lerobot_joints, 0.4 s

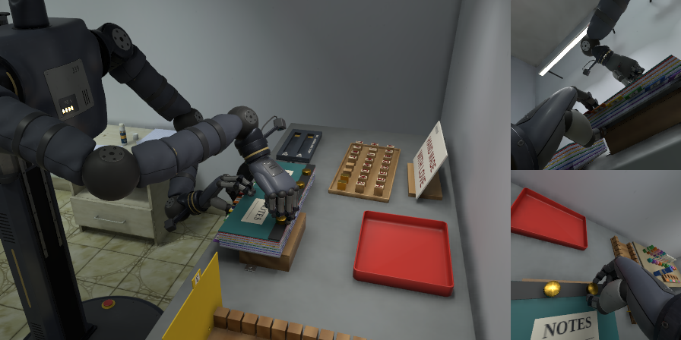R joints 72 6 -81 76 34 -94 93, 618 5 890, 0 0 -100, 89 -45 0, 12, tips 15 28 124, 15 66 126, 6 44 75, -10 40 67, -22 39 59. L joints 28 32 -90 92 -88 -90 119, 501 114 848, 99 2 -17, -17 -1 -99, 34, tips 15 -21 124, 23 -71 125, 6 -71 125, -11 -43 55, -22 -42 51. Torso joints 683. Base. Camera 846 -816 1433, -29 84 -45, 95 32 -2
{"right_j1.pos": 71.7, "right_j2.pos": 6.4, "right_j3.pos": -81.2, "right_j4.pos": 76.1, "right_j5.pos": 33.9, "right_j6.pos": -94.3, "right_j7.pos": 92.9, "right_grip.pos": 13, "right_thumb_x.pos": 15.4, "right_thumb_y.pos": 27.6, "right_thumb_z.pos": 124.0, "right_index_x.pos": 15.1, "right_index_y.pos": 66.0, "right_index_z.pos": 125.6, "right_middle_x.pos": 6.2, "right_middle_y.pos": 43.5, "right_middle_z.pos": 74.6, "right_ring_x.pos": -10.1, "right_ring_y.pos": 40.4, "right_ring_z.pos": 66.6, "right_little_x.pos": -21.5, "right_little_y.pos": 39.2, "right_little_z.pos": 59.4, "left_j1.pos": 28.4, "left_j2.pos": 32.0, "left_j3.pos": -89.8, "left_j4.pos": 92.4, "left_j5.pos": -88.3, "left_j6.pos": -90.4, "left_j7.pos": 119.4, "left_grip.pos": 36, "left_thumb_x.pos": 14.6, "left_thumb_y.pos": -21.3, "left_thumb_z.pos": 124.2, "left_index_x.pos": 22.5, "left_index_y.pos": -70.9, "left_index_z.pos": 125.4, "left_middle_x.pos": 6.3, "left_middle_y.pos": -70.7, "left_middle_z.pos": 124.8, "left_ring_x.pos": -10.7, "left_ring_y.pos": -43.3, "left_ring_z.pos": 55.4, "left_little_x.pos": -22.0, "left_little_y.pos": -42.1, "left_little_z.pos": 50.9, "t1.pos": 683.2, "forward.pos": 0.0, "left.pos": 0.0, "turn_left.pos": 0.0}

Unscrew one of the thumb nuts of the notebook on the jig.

{"right_j1.pos": 72.0, "right_j2.pos": 14.2, "right_j3.pos": -82.7, "right_j4.pos": 83.6, "right_j5.pos": 37.3, "right_j6.pos": -78.9, "right_j7.pos": 73.7, "right_grip.pos": 0, "right_thumb_x.pos": 15.5, "right_thumb_y.pos": 36.3, "right_thumb_z.pos": 121.9, "right_index_x.pos": 16.2, "right_index_y.pos": 55.0, "right_index_z.pos": 122.8, "right_middle_x.pos": 6.2, "right_middle_y.pos": 43.5, "right_middle_z.pos": 71.6, "right_ring_x.pos": -10.1, "right_ring_y.pos": 40.4, "right_ring_z.pos": 64.0, "right_little_x.pos": -21.5, "right_little_y.pos": 39.2, "right_little_z.pos": 57.4, "left_j1.pos": 28.2, "left_j2.pos": 32.1, "left_j3.pos": -89.8, "left_j4.pos": 92.4, "left_j5.pos": -88.2, "left_j6.pos": -90.4, "left_j7.pos": 119.5, "left_grip.pos": 21, "left_thumb_x.pos": 19.9, "left_thumb_y.pos": -68.1, "left_thumb_z.pos": 102.2, "left_index_x.pos": 20.7, "left_index_y.pos": -48.8, "left_index_z.pos": 118.8, "left_middle_x.pos": 5.5, "left_middle_y.pos": -50.8, "left_middle_z.pos": 116.8, "left_ring_x.pos": -10.0, "left_ring_y.pos": -43.7, "left_ring_z.pos": 54.9, "left_little_x.pos": -21.5, "left_little_y.pos": -42.1, "left_little_z.pos": 50.9, "t1.pos": 685.8, "forward.pos": 0.0, "left.pos": 0.0, "turn_left.pos": 0.0}
